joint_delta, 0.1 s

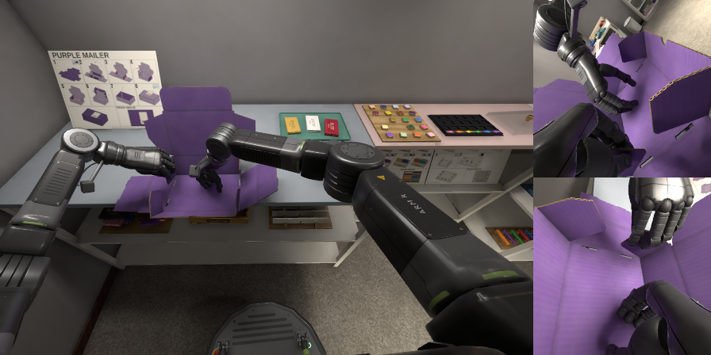R joints 79 -2 -89 60 75 -57 8, 516 135 802, -14 -12 -98, 55 82 -18, 37, tips 15 22 125, 21 75 125, 4 73 125, -13 73 122, -27 75 109. L joints 47 41 -26 70 94 -82 -91, 551 281 836, 29 -18 -94, 4 98 -17, 0, tips 12 -39 124, 22 -51 125, 3 -53 125, -13 -54 121, -35 -53 109. Torso joints 256. Base. Head -5 47. Camera 102 -7 1341, 63 -6 -77, -8 -100 1

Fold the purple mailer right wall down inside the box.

R493491494478504493491511t500500500i499507501m500515504r500500500l500499500 L502495490480498485509500t507468484i498515493m501507497r501504498l508502499 T499 B500500500
